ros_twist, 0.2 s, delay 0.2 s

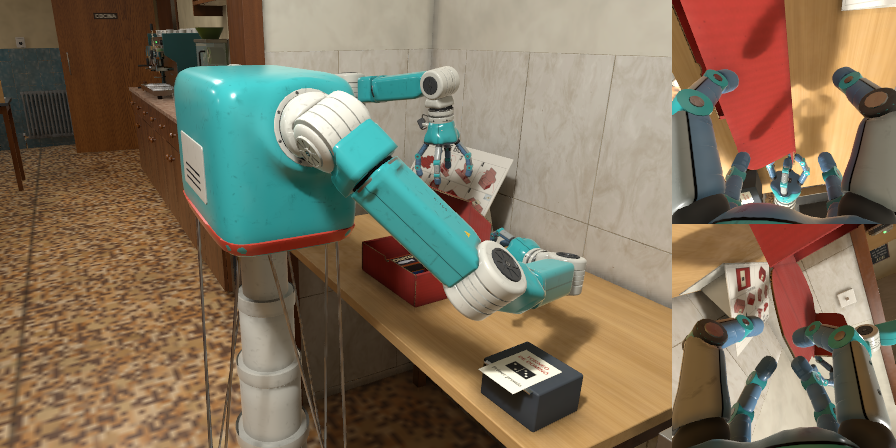R 494 -155 154, 12 98 -13, -29 16 94, 38, tips 0 -32 123, 19 0 120, 0 19 120, -19 0 120. L 478 34 288, 12 0 -99, 74 67 9, 105, tips 0 60 124, 57 0 124, 0 -59 123, -60 0 123. Base. Camera -308 -997 607, 41 85 -34, 90 -43 -1

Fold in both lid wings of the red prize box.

right_twist: {linear: {x: 0.009, y: -0.062, z: 0.165}, angular: {x: -1.16, y: -0.96, z: 0.78}}
right_gripper: {position: 0.106}
right_thumb: {thumb_x: 0.000, thumb_y: -0.017, thumb_z: -0.002}
right_index: {index_x: 0.019, index_y: 0.000, index_z: -0.001}
right_middle: {middle_x: 0.000, middle_y: 0.019, middle_z: -0.001}
right_ring: {ring_x: -0.016, ring_y: 0.000, ring_z: 0.001}
left_twist: {linear: {x: 0.005, y: 0.162, z: 0.023}, angular: {x: 0.22, y: -0.13, z: -1.18}}
left_gripper: {position: 0.106}
left_thumb: {thumb_x: 0.000, thumb_y: 0.000, thumb_z: 0.000}
left_index: {index_x: 0.000, index_y: 0.000, index_z: 0.000}
left_middle: {middle_x: 0.000, middle_y: 0.000, middle_z: 0.000}
left_ring: {ring_x: 0.000, ring_y: 0.000, ring_z: 0.000}
cmd_vel: {linear: {x: 0.000, y: 0.000}, angular: {z: 0.00}}
